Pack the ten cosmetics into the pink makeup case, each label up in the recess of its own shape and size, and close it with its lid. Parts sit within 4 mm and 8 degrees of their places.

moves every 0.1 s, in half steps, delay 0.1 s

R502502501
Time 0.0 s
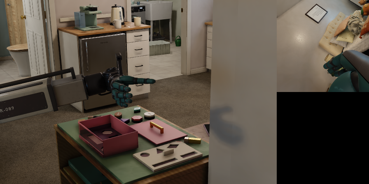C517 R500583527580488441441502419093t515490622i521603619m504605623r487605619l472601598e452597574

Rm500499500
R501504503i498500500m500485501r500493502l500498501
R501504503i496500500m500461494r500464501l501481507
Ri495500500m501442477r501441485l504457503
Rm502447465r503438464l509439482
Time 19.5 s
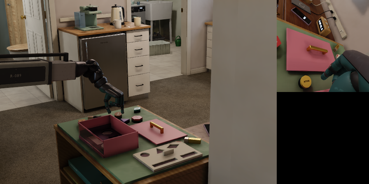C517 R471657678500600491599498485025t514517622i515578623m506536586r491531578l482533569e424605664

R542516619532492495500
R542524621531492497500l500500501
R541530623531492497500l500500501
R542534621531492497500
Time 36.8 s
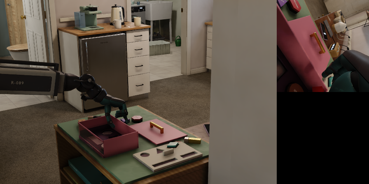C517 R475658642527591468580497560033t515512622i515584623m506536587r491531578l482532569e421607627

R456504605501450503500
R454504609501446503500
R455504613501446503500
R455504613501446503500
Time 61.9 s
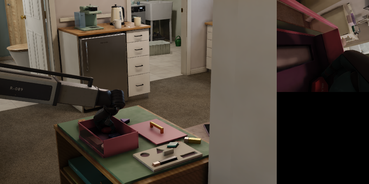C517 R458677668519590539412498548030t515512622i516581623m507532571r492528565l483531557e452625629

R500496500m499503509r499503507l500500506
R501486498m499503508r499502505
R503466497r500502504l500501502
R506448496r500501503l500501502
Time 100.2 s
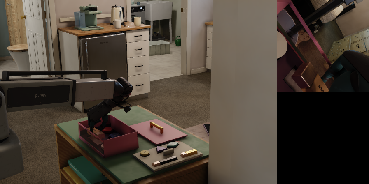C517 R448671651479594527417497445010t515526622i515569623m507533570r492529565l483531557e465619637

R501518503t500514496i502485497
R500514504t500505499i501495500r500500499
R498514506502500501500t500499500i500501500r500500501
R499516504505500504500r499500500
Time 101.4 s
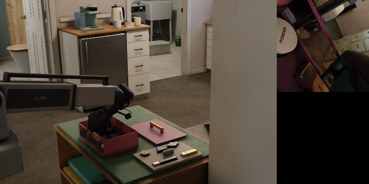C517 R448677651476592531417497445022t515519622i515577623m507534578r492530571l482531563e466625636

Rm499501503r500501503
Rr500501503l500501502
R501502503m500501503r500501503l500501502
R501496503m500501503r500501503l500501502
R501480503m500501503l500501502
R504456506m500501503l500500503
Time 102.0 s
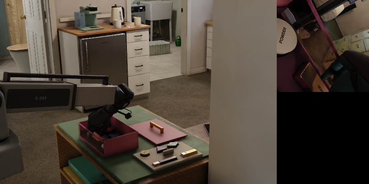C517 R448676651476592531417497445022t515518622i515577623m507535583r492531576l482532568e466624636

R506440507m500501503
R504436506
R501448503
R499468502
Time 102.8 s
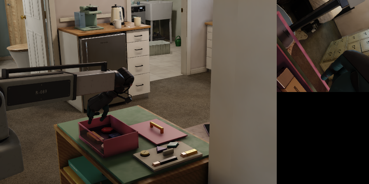C517 R449659651476592531417497445023t515518622i515577623m506536587r492532578l482532570e467609636

hold
hold
Rt500497501i501504500m499502504
Rt500489502i501513499m498512519
Rt500479501i504520497m497539534
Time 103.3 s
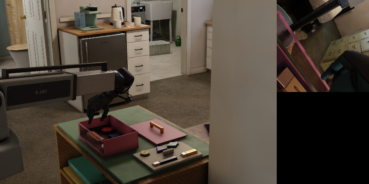C517 R449659651476592531417497445026t515517622i515579623m506537589r492532578l482532570e467610636

Rt500477499i507522496m500560531
Rt500481498m499551519
Ri505508498m503535504
Rm502516499
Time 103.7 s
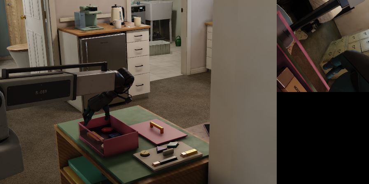C517 R449659651476592531417497445090t515493622i522602620m504594624r492532578l482532570e467610636

hold
R501502503t500502500i501498500m501500499
R501498503t500506500i500495502m500494500
R504492500500502500500t500509500i500492502m500491500
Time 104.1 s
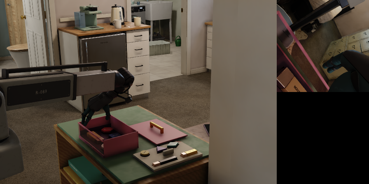C517 R449658651476592531417497445093t515491622i524602619m506604623r492532578l482532570e467610636

R516490491500512500500t500510500i500492502m500489500
R535492481500524500500t500511500i500493502m500489500
R565496465500540500500t500511500i500493502m500489500
R590502451498554499500t500511500i500492501m500489500
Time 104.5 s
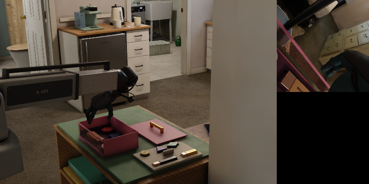C517 R455656648480592534410497456074t515503622i524593622m506591623r492532578l482532570e470607631

R601504442498564499500t500509500i500490501m500489500
R606506440498566499500t500507500i500489500m500488500
R607506438498568499500t500505500i500489500m500488500
R608506441498568499500t500505500i500489500m500488500
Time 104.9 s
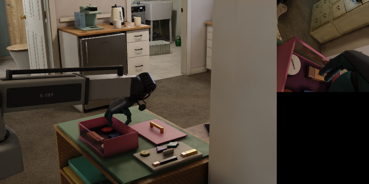C517 R478656635498593538400497502050t515514622i524581623m506577623r492532578l482532570e485607608

R608504441499568497500t500506500i500489500m500495500
R608504441497568497500t500507500i500495500m500496500
R608508441496568499500t500507500i500495500
R607516445496568499500t500508500i500497500
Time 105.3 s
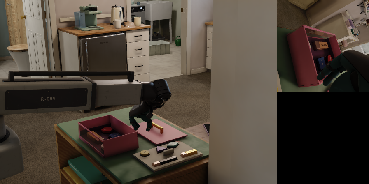C517 R502657621516593532414497551033t515521622i524570623m506569623r492532578l482532570e496607586

R597538449499562497500t500504500i500497500
R580556458499552497500t500501500m500499500
R553552473497534497500t500505498i500496499m500497499r500499499l501500499
R528536489497518497500t500502500i500499500m501500500r499500500l501500500
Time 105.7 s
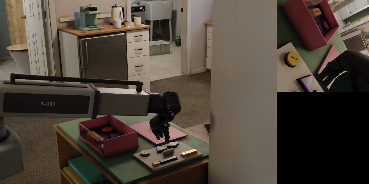C517 R522665610528594522443498582026t515526622i524567623m506567623r492532578l482532570e503612572

R509520499m500501500
Ri500502500
R499504504500500500500i500501500
hold
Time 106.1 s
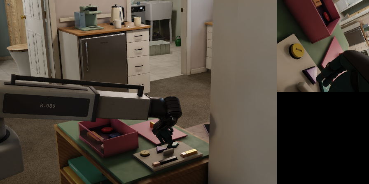C517 R524668609530593520447499585024t515528622i524567623m506567623r491532578l482532570e504616570

R501506503
R502518505
R503530508501498498500t500502500i500499500m500498500
R503536510t500504499m500499500
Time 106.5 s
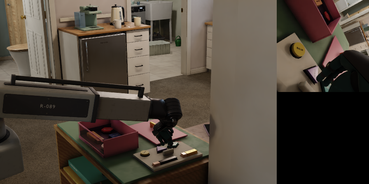C517 R524670609530593520447499585024t515528622i524567623m506567623r491532578l482532570e504617570

R503534508t500508498i500497500m500496499r500499497l501500498
R502528505498500499500t500503500m500498500r500499500l500501501
R500520504t500503501i500495500m500495500
R500512504t500502501i500495500r500500501
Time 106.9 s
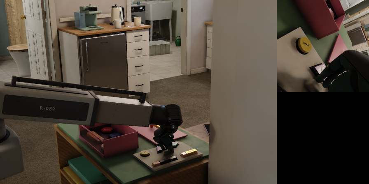C517 R525676610530593520447499585016t515533621i524564623m506564623r491531577l481532570e505623571

Rt500504500m500496500
Rt500505500i500496499m500495500
Rt500499500i500495499m500495500l501500500
Rt500501499i500499500m501500500
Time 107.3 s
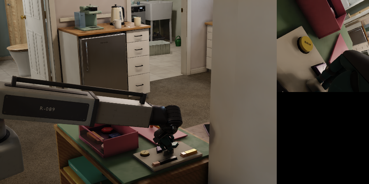C517 R525677611530593520447499585009t515535623i524560622m506560623r491531579l481533571e505624571

Rt501507497i499498499m500499498r500500498l501500499
Rt501514495i499497499m500497498r500499496l501499496
Rt501515494i499495498m499494497l502499496
R499502502t501513495i499494499r500499496l502499496
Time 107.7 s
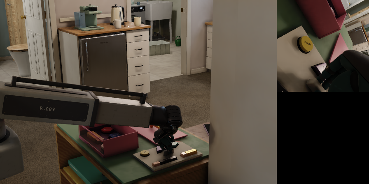C517 R525677611530593520447499585008t515536622i524560622m506560622r491531576l482532568e505624571

R499494502r500499496l502500496
R499482502r500499496l501499496
R499454504500502500500i499493498r500499496l501499496
R493424506500504500500r500499496l501499496
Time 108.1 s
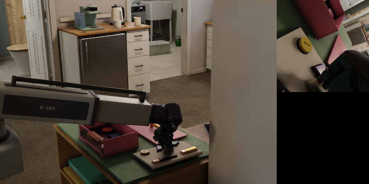C517 R525673610531593520447499585007t515537621i524559622m506560622r491530572l483531563e505622571

R477402515500514500500r500499496l501500496
R458398525500528500500r500499496
R434418539500544500500m500493497r500499496
R416446551500556500500r500500496l500501498
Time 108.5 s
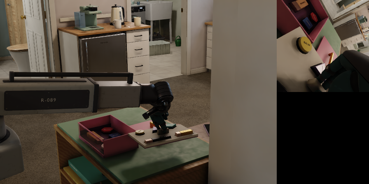C517 R519652614533593514461500592007t515537621i524559622m506560622r492528568l484530558e496605573

R408474557500562500500
R405492558500564500500
R403502557502566501500r500500497
R402502559502566501500
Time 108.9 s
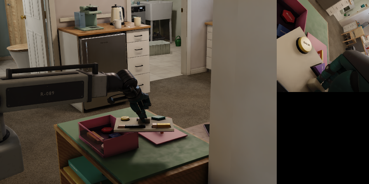C517 R499647625536593497507501600007t515537621i524559622m506560622r492528566l483531556e466598583

R404502562502566501500
R406502560502564501500
R408502557500564500500
R410504556500566500500
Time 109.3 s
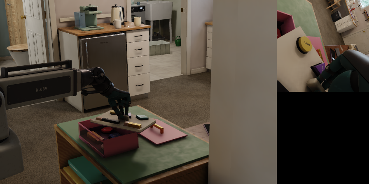C517 R478647636530594481553500585007t515537621i524559622m506560622r492528565l483531556e439598599

R423516550502558501500
R437528542502548501500
R460528527500532500500
R479524516499516502500
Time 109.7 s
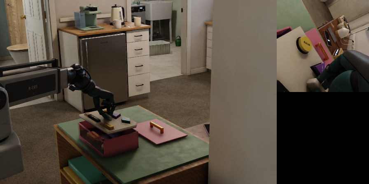C517 R461651645521594472582499558007t515537621i524559622m506560622r492528565l483531556e422600618

hold
R499506504
hold
hold
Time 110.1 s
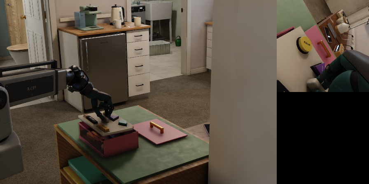C517 R460653646519594471584500554007t515537621i524559622m506560622r492528565l483531556e419603621

hold
R500504504496500499500
R501506509494502498500t502511496
R500508511494502500500
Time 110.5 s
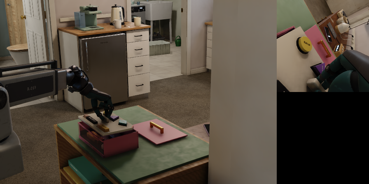C517 R460653647519593469584500554007t515537621i524559622m506560622r492528565l483531556e419603622

R501510509494502500500
R500508506494502500500
R500506506
R498508506
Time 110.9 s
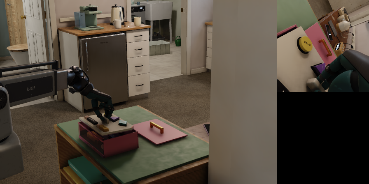C517 R460654648519592465585502553007t516537622i524559622m506559622r492528565l483531556e419604625

R499512504
R499510504
R498506506502500501500
R500506506504500501500
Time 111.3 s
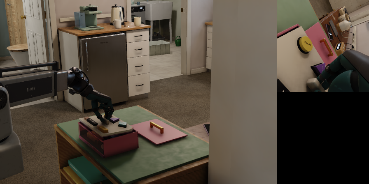C517 R460656648519592465585502553007t516537622i524559622m506559622r492528565l483531556e419605626

R503506503504500501500
R505506504
R505504504
R505504504
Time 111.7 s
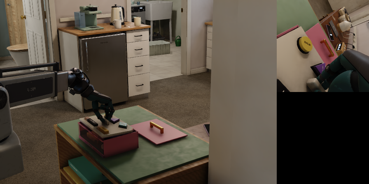C517 R460657648518593467585502553007t516537622i524559622m506559622r492528565l483531556e420606625

R503504503
R499508502503500497500
R496512500505500493500
R496514500505500491500
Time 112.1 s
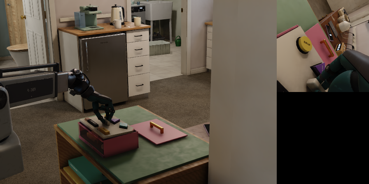C517 R460658648520593469585500553007t516537622i524559622m506559622r492528565l483531556e420607625

R496514500505500493500
R496510500
R497506501501500498500
hold
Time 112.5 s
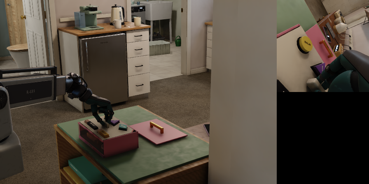C517 R460660648523593471585495553007t516537622i524559622m506559622r492528565l483531556e418610623

hold
R500508504497500501500
R500516504495498502500
R501524503
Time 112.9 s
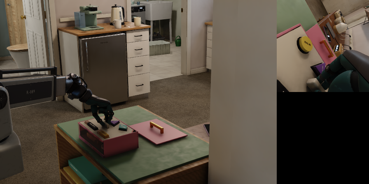C517 R460661648523593470585496553007t516537622i524559622m506559622r492528565l483531556e417610623

R501528503t501509497i499496499m499495498
R499526502t500503499i500499499m500498499r500500499
R499522502t500499500i500501500m500501500r500500499
R501518503r499500500
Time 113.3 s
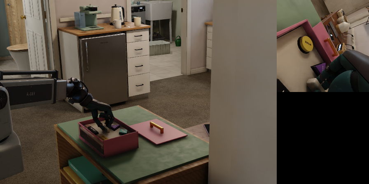C517 R460666648523592469584497553009t516536622i524560622m506560623r492528565l483531556e418614624

R501514503t500499500i500501500m500501500r499500500
R499510502i500501500m500502500r500500499
Rt500497500i500503500m500503500r500500499
Rt500492500i500507501m500507500r500500503l500500502
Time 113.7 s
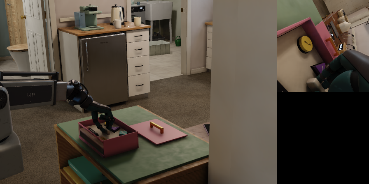C517 R460668648523592470584497553012t516535622i524561622m506561623r491528565l483531556e418616624

Ri500508501r500501506l499500508
Rl500499508
Ri500502500l499500506
Rm500501500r500501503l500500506
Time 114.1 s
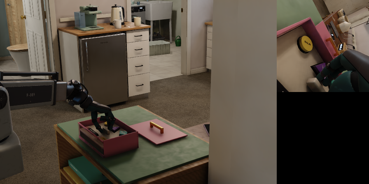C517 R460668648523592470584497553026t515527622i524569623m506568623r492529571l483531563e418616624

R500496504r500501503
R502482505t500501500i500498500m500499500r500502506l500502507
R508464507t500505499i499498500r500501503l500502504
R521452512502500501500t500501500i500499500m500499500r500501502l500501503
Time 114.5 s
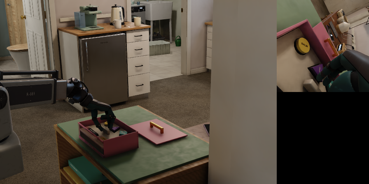C517 R460664648523592469584497553026t515527622i524568623m506568623r492531577l482532569e418614624

R546462524503500503500t500503500i500499500m500499500
R572478536503500503500t499499500l500500501
R591494548505500504500
R601502554505500504500
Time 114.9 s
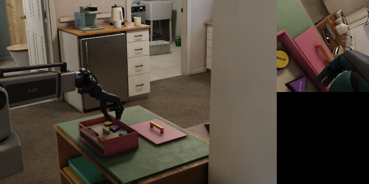C517 R472657654521594472585498553022t515529622i524567623m506567623r492531578l482532570e427607628

R606508553504500506500i500501500
R610514555507500505500
R610522555507500505500
R603528555507500505500
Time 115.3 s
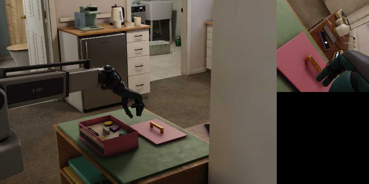C517 R495658666516596475585499553023t515528621i524567623m506567623r492531578l482532570e449607639

R591530548505500504500
R575528539504500501500
R548522525504500501500
R525514514
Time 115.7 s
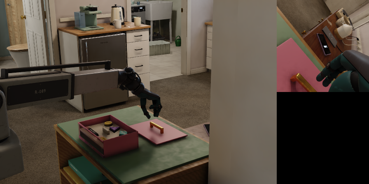C517 R513664675513597478585501553023t515528621i524567623m506567623r492531578l482532570e469611648

hold
hold
hold
R502520501
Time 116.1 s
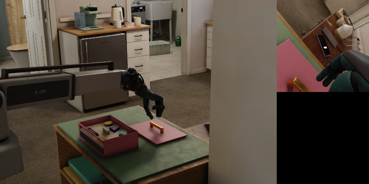C517 R515664675513597479585500553023t515528621i524567623m506567623r492531578l482532570e472612649

R503536497t500501500i500499500m500499500
R504544495t501502500
R504540495t501506498i499497499m500497499r500499497l501500498
R503534497t500501500i500498500m500498500r499500500l500500501
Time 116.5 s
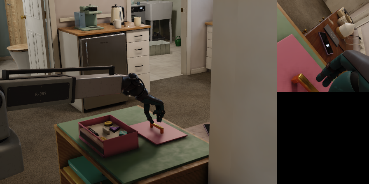C517 R516671674513597479585500553021t515530621i524567623m506566623r492531578l482532570e473617649

R502524501500498500500t500503501i500496500m500496501
Ri500498501m500497501r500500501
Rt500503501i500496500m500496501
Rt500504500i500496499m500494500
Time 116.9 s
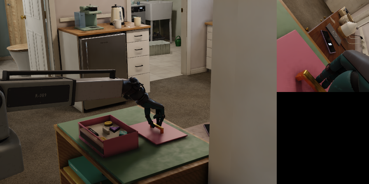C517 R516674674513597479584500554015t515533622i524563623m506562623r491531578l481532571e473621648

Rt500505500i500495499m500494500
Rt499500500m500499499
Rt500504498i500501500m500497498r500500499l501500500
Rt501510496i499499500m499495497r500499496l501500497
Rt502514494i499497499m499493497l502499496
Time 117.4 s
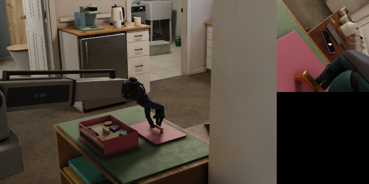C517 R516674674513597479584500554011t515534622i524561622m507560623r492531578l482532571e473621648

Rt501512495i499496499r500499496
Ri499495499m500492497r500499496l502500496
Rt501511496r500499496l502500496
Rr500499496
Rr500499496l501499496
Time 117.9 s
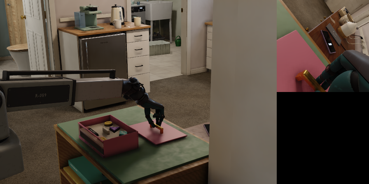C517 R516674674513597479584500554009t515535621i523560622m507559623r492530573l483531565e473621648

hold
R499496502i500497499m499493497r500499496l500500496
R499484502r500499496
R497454501
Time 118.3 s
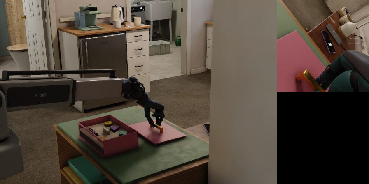C517 R516674674513597479584500554009t516535622i523560622m506559623r492529569l483530560e473621648

R491422501r500500496l500501498
R469406490
R447404477
R422432464
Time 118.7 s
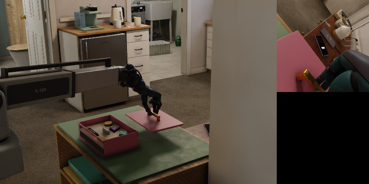C517 R511656672513597479584500554010t516535622i524560622m506559623r492528565l483531557e470608646

R402462454t500511496i499496499r500501498
R391486450498498499500
R389498449
R389504449499498502500
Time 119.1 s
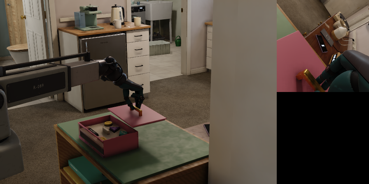C517 R490648661514597480584499555010t516535622i523560622m506559623r492529564l483531557e451598635

R391506450
R401512456
R416516463
R445518477
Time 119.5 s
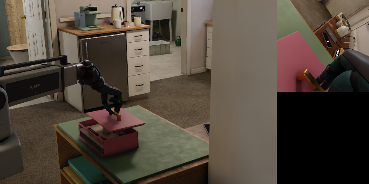C517 R468649650514597480583499555010t516535622i523560622m506559623r492529564l483531557e430598622

R472518489
R490512498
hold
hold
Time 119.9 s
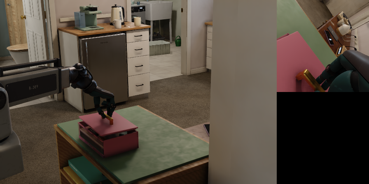C517 R462651648514597480583500555010t516535622i523560622m506559623r492529564l483531557e423600618

hold
hold
R499508504496496500500
R495512507493492502500
